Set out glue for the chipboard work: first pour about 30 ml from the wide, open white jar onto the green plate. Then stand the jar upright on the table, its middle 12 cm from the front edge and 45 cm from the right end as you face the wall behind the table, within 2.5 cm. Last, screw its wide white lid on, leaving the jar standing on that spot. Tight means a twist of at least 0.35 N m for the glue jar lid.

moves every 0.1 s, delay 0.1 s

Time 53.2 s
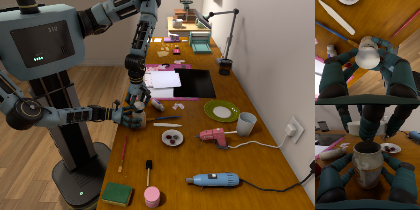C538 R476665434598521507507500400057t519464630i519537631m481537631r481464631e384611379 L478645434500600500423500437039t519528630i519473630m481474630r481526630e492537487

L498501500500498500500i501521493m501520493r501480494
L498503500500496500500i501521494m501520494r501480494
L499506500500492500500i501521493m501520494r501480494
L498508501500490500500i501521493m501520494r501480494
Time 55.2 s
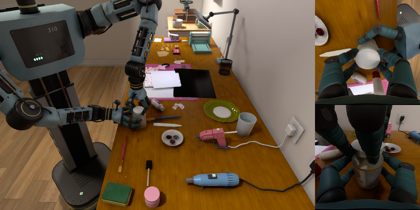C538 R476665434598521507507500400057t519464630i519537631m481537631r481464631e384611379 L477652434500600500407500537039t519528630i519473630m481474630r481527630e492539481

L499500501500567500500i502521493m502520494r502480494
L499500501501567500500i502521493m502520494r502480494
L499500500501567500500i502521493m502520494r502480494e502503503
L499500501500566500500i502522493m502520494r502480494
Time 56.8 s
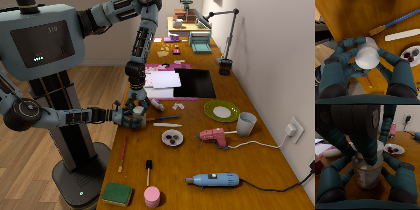C538 R477665434596521516516500401057t519464630i519537631m481537631r481464631e384610377 L477653434500600500591500460039t519528630i519473630m481473630r481526630e493539481

R499499498500485500500 L500499501500566500500i502522493m502521493r502480494
R498499497501485500500 L499499500500565499500i502522493m502521493r502480494
R498500497501485500500 L499498500500556499500i502522493m502521494r502480494
R498500497500485500500 L499498500500545499500i502522493m502521494r502480494
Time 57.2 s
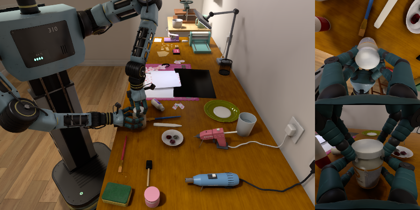C538 R477664434592521532533500406057t519464630i519537631m481537631r481464631e385606372 L477653434500600500537500407039t519528630i519473630m481473630r481527630e492539480

R498500498500487499500e502493493 L499499501500537500500i502521493m502521494r502480494e502505506
R498500498500488500500 L500499500500534500500i502521493m502521493r502480494e503508508
R498500498500491500500 L500498501500533500500i502521493m502521493r502480494
R498500498500493500500 L500498500500531499500i502522493m502521493r502480494
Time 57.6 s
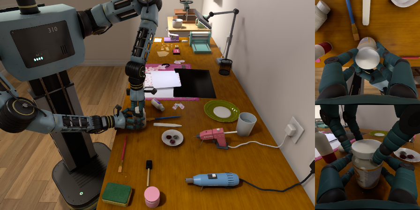C538 R477665434586521546547500412057t519464630i519537631m481537631r481464631e386604369 L477653434499600500491500400039t519528630i519473630m481473630r481527630e493539481

R498500499500495500500 L499498500500522499500i502522493m502520494r502479494
R497500499 Li502521493m502520494r502478493
Li502521493m502519494r502478493
Li502522493m502519494r502478493
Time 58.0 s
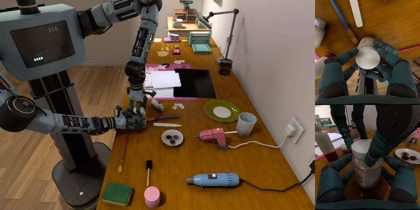C538 R477665434584521549551500414057t519464630i519537631m481537631r481464631e387602369 L477653434500600500469500405039t519528630i519473630m481474630r481528631e493539481

Li502522493m502519494r502478493
Li502522493m502519494r502478493
Li502521493m502519494r502478493
Li502521493m503519494r503478493
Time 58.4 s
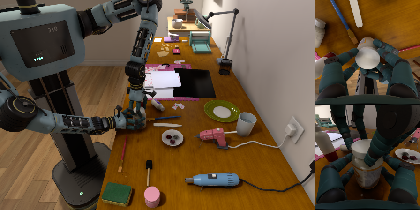C538 R477665434584521549550500414057t519464630i519537631m481537631r481464631e387602369 L477653434500600500469500405039t519528630i519473630m481474630r481528631e493539481

Li503522493m503519494r503478493
Li503522493m503519494r503478493
Li503522493m503519494r503478493
Re499501499 Lt499481494i502530488m503528489r502469488
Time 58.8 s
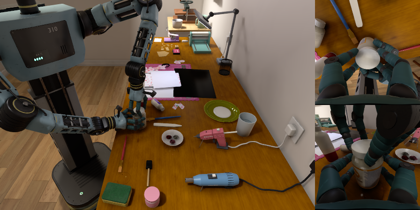C538 R477665434584521549550500414057t519464630i519537631m481537631r481464631e387602369 L477653434500600500469500405039t519528630i519473630m481474630r481528631e493539481

R498499500500496500500 Lt499479493i502533486m502531487r502467486
R498499499500494500500e500498499 Li502533486m503531487r502466486
R498499499500492500500t500522496i500465490m500465490r500534490 Lt499479493i503533485m503531486r503466485
R498500499500490499500 Li503533485m503531486r503466485
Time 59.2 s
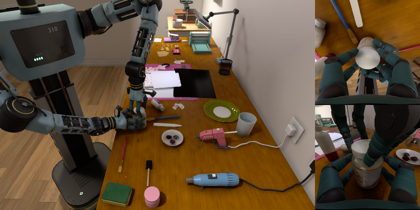C538 R477664434583521552553500415057t519464630i519537631m481537631r481464631e387602369 L477653434500600500469500405038t519527630i519473630m481475630r481527631e493539481

R498500499500488500500e511489502 Li503533485m503531487r503466485
R498500499500487500500 Li503533485m503530487r503466485
R498499499500487500500t500523495i500464489m500464489r500536489 Li503533485m503530487r503466485
R498499499500488500500e511490504 Li503533485m503530487r503466485
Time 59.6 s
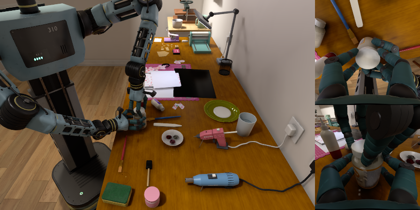C538 R477665434577521561562500422057t519464631i519537631m481537631r481464631e389600369 L477653434500600500470500405038t519527630i519473630m481475630r481527630e493539481

R498499499500490500500 Li503533485m503530487r503466485
R497499499500492500500 Li503533485m503530487r503466485
Li503533485m503530487r503466485
Li503533485m503530487r503466485
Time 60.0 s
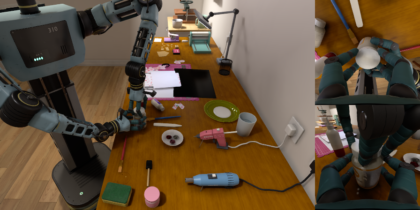C538 R477664433571521567569500427057t519464631i519536631m481536631r481463631e392598370 L477653434500600500470500405038t520527630i519473630m481475630r481527630e493539481

R497500500500497500500 Lt498479493i503533485m503529487r503466485
Li503533485m503529487r503466485
Li503533485m503529487r503466485
Li503533485m503529487r503466485
